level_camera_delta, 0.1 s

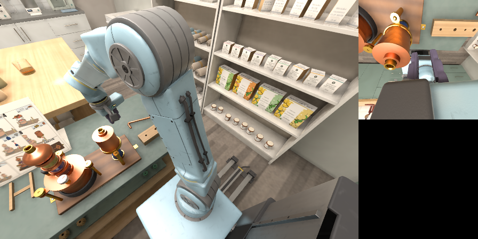R -275 417 366, 5 100 1, 53 -4 84, 22. Base. Camera 644, 0 75 66, 100 0 0

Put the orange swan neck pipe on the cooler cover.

R524526537500483496500
